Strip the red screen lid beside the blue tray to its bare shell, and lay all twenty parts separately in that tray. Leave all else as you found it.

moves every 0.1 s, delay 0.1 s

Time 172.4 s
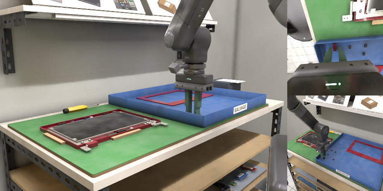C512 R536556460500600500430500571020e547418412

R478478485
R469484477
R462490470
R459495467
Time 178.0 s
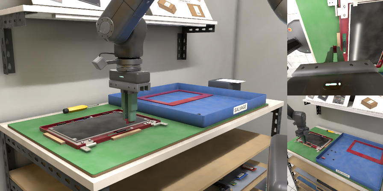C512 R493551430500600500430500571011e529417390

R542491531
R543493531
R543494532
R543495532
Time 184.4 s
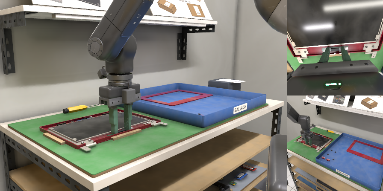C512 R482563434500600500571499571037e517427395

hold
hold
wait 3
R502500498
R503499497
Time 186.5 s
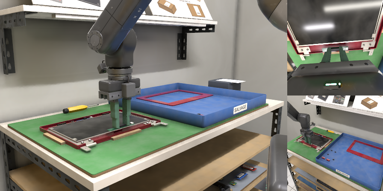C512 R483558434500600500571499571027e520425394

R515493518
R521491526
R526489533
R529488538
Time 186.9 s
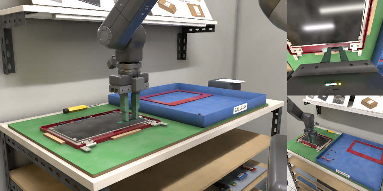C512 R491555446500600500571500571027e526423400

R532489540500500500500
R532490541
R532492541
R532494541
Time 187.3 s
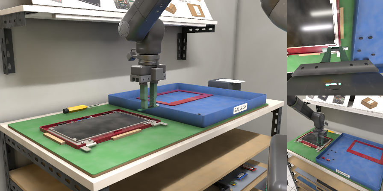C512 R505551464500600500571500571027e534423409

R533496541
R533498541
R532499541
R532500541
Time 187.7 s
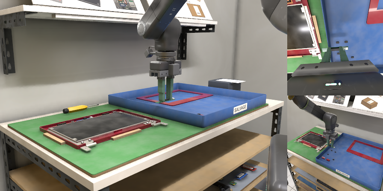C512 R520550483500600500571500571027e542426420

R533502541
R532503541
R532504541
R532506540
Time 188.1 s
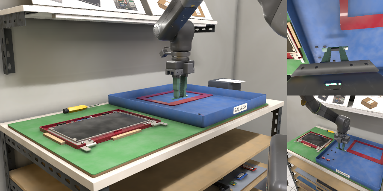C512 R535551502500600500571500571027e549434432

R531507539
R529509538
R526511533
R522513527
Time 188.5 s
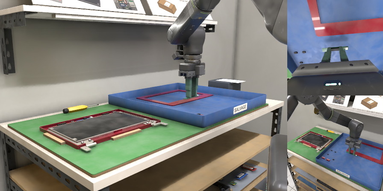C512 R548556519500600500571500571027e555444443

R515513518
R508513508
R502510501
R500505499
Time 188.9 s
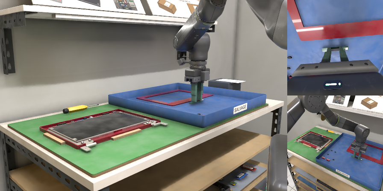C512 R552562524500600500571500571027e556450447

R500502499500501500510
hold
hold
hold
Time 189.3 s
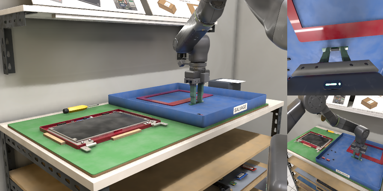C512 R552563524500600500571500570037e556451448

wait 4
R500498498
R500498497
hold
hold
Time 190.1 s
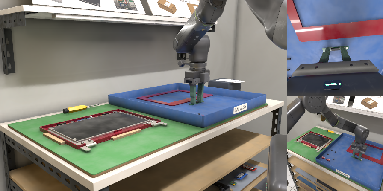C512 R552562523500600500571500570037e556450447

hold
R500493498
R498487496500501500488
R493484488500511500500
R487484480500523500476
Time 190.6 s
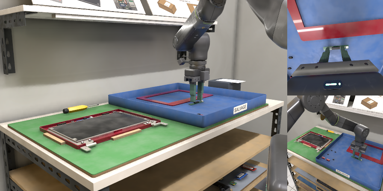C512 R551559522500600500573500568037e556447445

R481484472500535500500
R476485465500543500500
R473487460500546500500
R471489457500547500500
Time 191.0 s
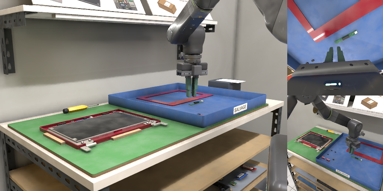C512 R541553509500600500598500518013e551436435

R470491456500547500500
R470492456500547500500
R471494456500547501500
R471497456500547501500
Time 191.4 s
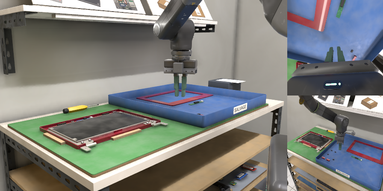C512 R528549490500600500586500449013e545427422

R470500455500547500500
R470503456500547500500
R473506458500547501500
R476510462500547501500
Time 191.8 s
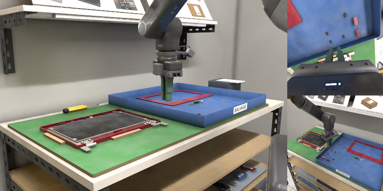C512 R514550471500600500531500405013e538423412

R480513468500547500500
R485516474499546500500
R490515481500538501500
R495512487500529501500
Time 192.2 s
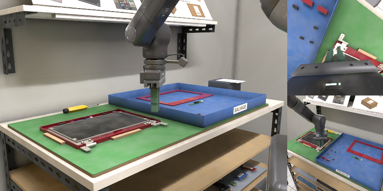C512 R506557458500600500462500407013e531424408

R498506493500516500500
R499501498500505500500
hold
hold
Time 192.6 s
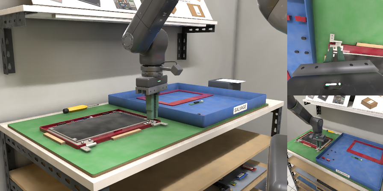C512 R505559456500600500444500417013e530425408

hold
hold
R501504500
R500508501
R500507500
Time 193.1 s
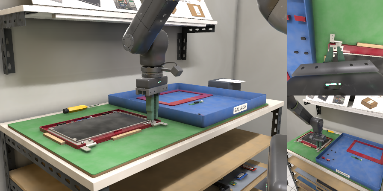C512 R505561456500600500445500417013e529426409

R501503499
hold
hold
R501500499500500500487
hold
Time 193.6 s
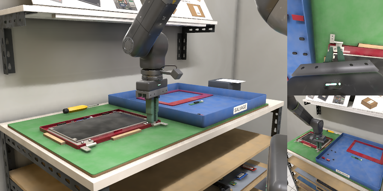C512 R505562456500600500445500417013e529427410

R500499499
hold
hold
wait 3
R500499499500475500500
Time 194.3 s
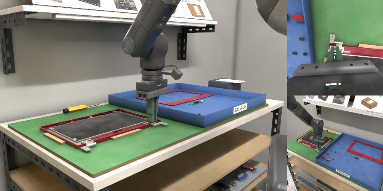C512 R505562456500600500445500417006e529427410

R500499499500451500500
R500499499500443500500
R500499499500442501500
R500499499500442501500
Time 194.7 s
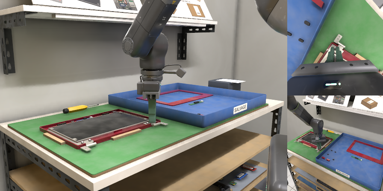C512 R505562456500600500512500401006e529427410

R500499499500442500500
R500499499500442500500
R500499499500442500500
R500499499500442500500
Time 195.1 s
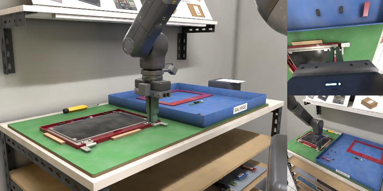C512 R505562456500600500585500447006e529427410

R500499499500443500500
R500499499500443500500
R501499499500442500500
R501499499500442500500
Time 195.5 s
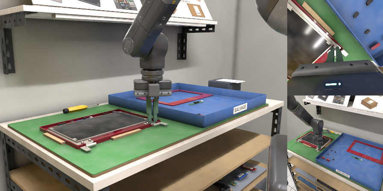C512 R505562456500600500595500532006e529427410

R501499499500442500500
R501499499500442500500
R501499499500442500500
R501499499500442500500
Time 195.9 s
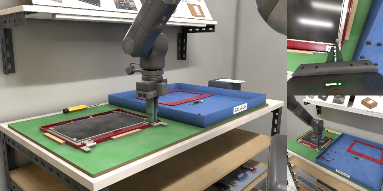C512 R505562456500600500535500594006e529427410

R501499499500442500500
R501499499500442500500
R501499499500442500500
R501499499500442500500
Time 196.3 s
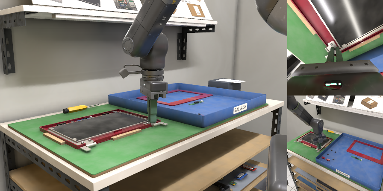C512 R505562456500600500449500586006e529427410

R501499499500442500500
R501499499500442500500
R501499499500442500500
R501499499500442500500
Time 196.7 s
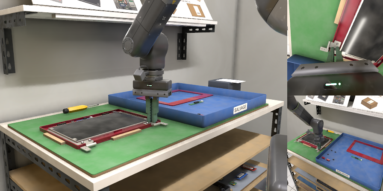C512 R505562456500600500401500515006e529427410

R500499499500446500510
R500499499500467500507
hold
hold
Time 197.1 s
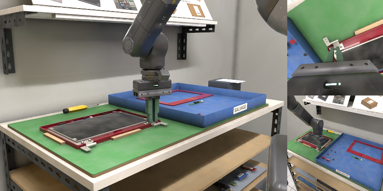C512 R505562456500600500411500454016e529427410

R501500499500500500500
hold
hold
R500499499
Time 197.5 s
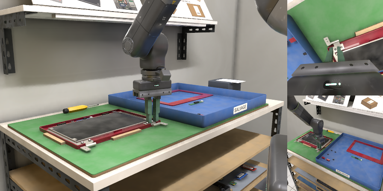C512 R505562456500600500411500454013e529427410

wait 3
R500495499501511500500
R500492499501524500500
R500494499500538501500
R500498499500550501500
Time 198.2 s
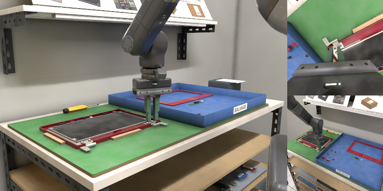C512 R504560456500600500403500477013e530426409

R500499499500555500500
R500499499500556500500
R501499499500556500500
R501499499500556500500
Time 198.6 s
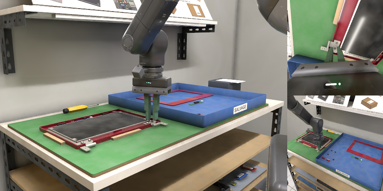C512 R504560456500600500418500557013e530426409

R501499499500556500500
R500500499500556500500
R500500499500556500500
R500499500500555500500
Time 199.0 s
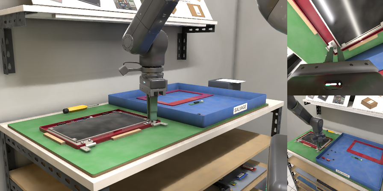C512 R504560456500600500490500600013e529426409

R501499500500555500500
R501499499500556500500
R501499499500556500500
R500499499500556501500
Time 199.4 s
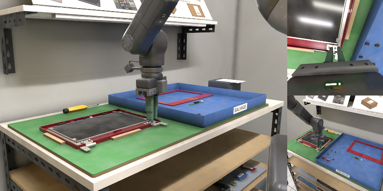C512 R504560456500600500569500573013e529426409

R500500499500556501500
R501499499500556500500
R501499499500556500500
R500499499500556500500
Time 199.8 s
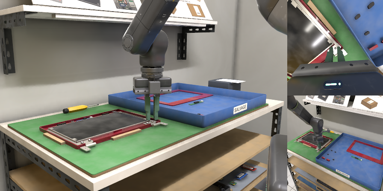C512 R504560456500600500600500495013e530426409

R500499499500556500500
R500499499500555500500
R501500499500555500500
R501500499500556500500
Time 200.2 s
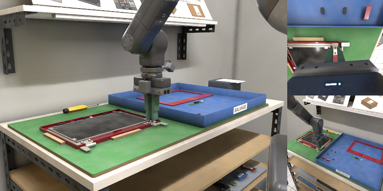C512 R504560456500600500562500421013e529426409

R501499499500556500500
R500499499501556500500
R500499500501556500500
R500500499500552500500
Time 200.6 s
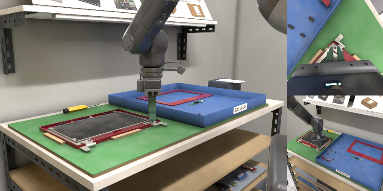C512 R504560456500600500481500402013e529426409

R501502499500532500500
R501504499500511500500
R501503499
R501502499500499500487
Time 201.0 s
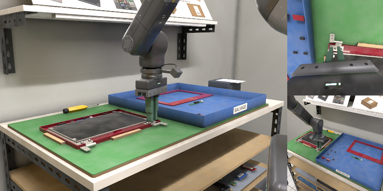C512 R504562456500600500444500417013e529427410

hold
hold
hold
hold
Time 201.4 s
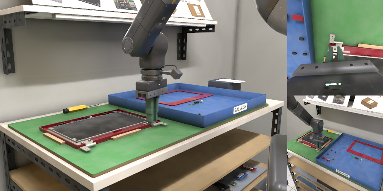C512 R505562456500600500445500417013e529427410

hold
hold
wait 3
R500499499500476500500
R500499499500451500500
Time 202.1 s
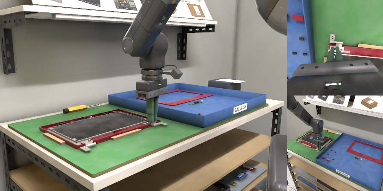C512 R505562456500600500449500414005e529427410

R500499499500443501500
R500499499500442501500
R500499499500442500500
R500499499500442500500
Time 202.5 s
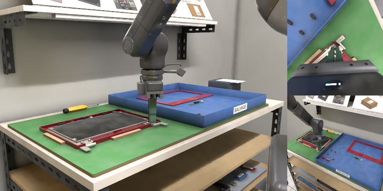C512 R505562456500600500533500406005e529427410

R500499499500442500500
R500499499500443500500
R500499499500442500500
R500499499500442500500
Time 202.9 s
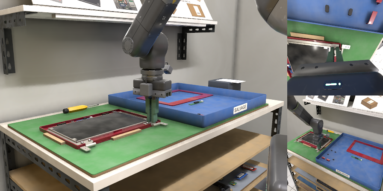C512 R505562456500600500594500466006e529427410

R500499499500442500500
R500499499500442500500
R500499499500442500500
R500499499500442500500
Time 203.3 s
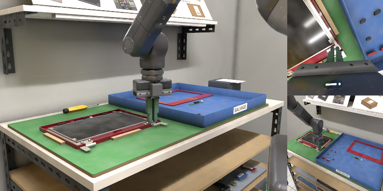C512 R505562456500600500585500552006e529427410

R500499499500442500500
R500499499500442500500
R500499499500443500500
R500499499500443500500
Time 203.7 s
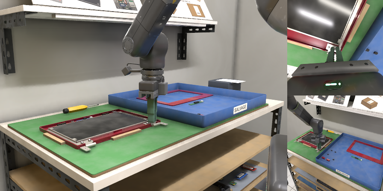C512 R505562456500600500513500599006e529427410

R500499499500442500500
R500499499500442500500
R500499499500442500500
R500499499500442500500
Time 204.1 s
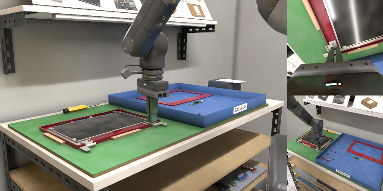C512 R505562456500600500432500573006e529427410

R500499499500442500500
R500499499500442500500
R500499499500442500500
R500499499500446500510
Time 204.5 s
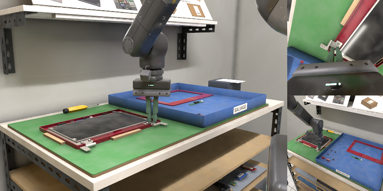C512 R505562456500600500400500493006e529427410

R500499499500467500507
R500500499500489500500
hold
hold
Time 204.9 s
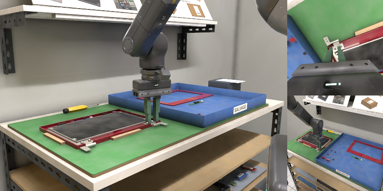C512 R505562456500600500412500453015e529427410

R500500498
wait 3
R501499499
hold
hold
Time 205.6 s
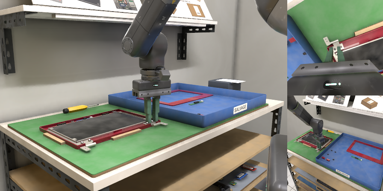C512 R504562456500600500411500454013e529427410

R500496499500511501500
R500493499500524501500
R500493499500538500500
R500497498500550500500
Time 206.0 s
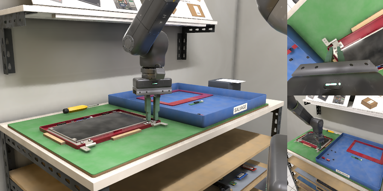C512 R504560456500600500401500487013e530426409

R500499499500555500500
R501499499500556500500
R501500499500556500500
R501500499500556500500
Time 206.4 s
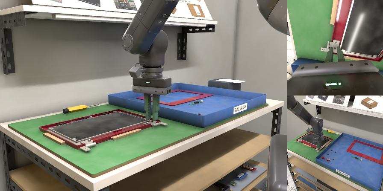C512 R504560456500600500425500566013e530426409

R500499500500556500500
R500499500500556500500
R501499499500556500500
R501499499500556500500
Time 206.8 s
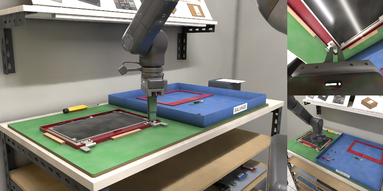C512 R504560456500600500501500600013e530426409

R500499499500556500500
R500499499500556500500
R500500499500555500500
R501500499500555500500
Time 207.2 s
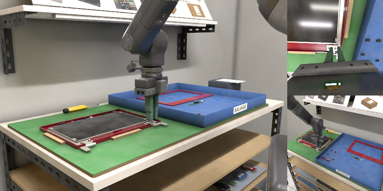C512 R504560456500600500576500565013e529426409

R501499499500556500500
R501499499500556500500
R500499499501556500500
R500499499501556500500
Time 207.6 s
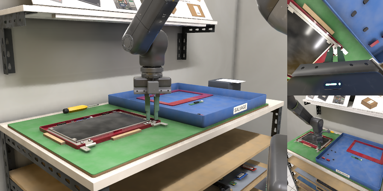C512 R504560456500600500599500484013e529426409

R500499499500556501500
R501499499500556501500
R501499500500556500500
R501499499500555500500
